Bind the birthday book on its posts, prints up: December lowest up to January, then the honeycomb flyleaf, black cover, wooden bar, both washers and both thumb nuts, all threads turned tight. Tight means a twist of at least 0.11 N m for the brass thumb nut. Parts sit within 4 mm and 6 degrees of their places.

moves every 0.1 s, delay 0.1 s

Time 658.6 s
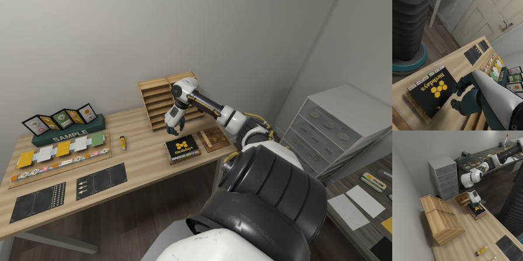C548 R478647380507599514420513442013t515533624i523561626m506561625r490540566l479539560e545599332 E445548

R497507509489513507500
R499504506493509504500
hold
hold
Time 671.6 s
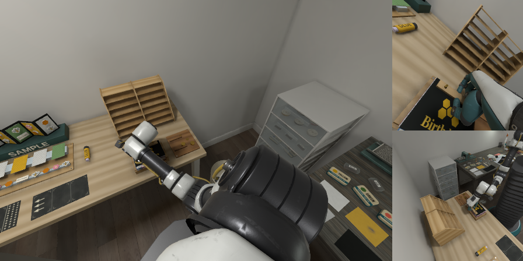C548 R437664370501600498452502588006t517531607i518560609m506545563r490543556l478542551e504630293 E445548

Rt500502499i501496498
Rt499500500i500499500
Rt500498500i500502500
Rt500495501i500504500
Rt500494501i500505499
Rt500497500i499505500m500500501
Rt500500499i499503500m500499505r500499502l500499501
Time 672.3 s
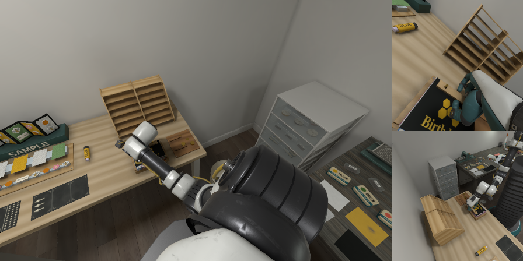C548 R437665370501600498452502587015t517526608i518565608m506545563r490543556l478542551e504630293 E445548

Rt501502499i500501500m500499506r500498506l500498505
R500496499m500500506r500498505l500499504
R500494499m500500506r500497504l501499506
R500487499m500499505r500498503
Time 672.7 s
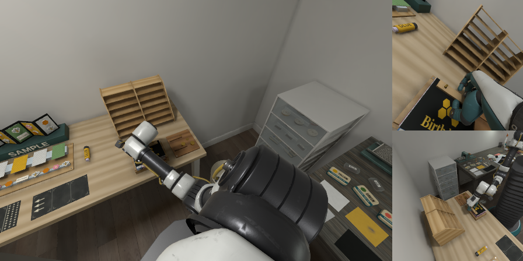C548 R437664370501600498452502587013t517528607i518567608m506545570r490540561l478540555e504630293 E445548

R500479499m500499504r500499503l501499504
R501477499l500500502
R503485500500498500500r500500502
R507494502500494500500r500501501
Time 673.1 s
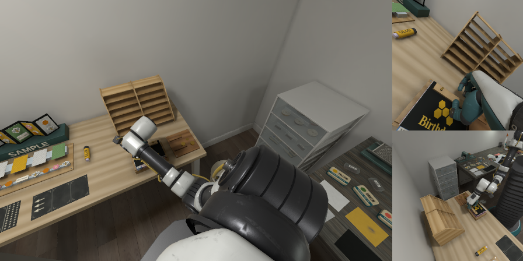C548 R438657370501600498450502587012t518528607i518567608m506544574r490539565l479539559e504629295 E445548

R512498504500489501500r500501501
R516499506500485501500r500501501
R520499507500482501500
R522498508500480500500
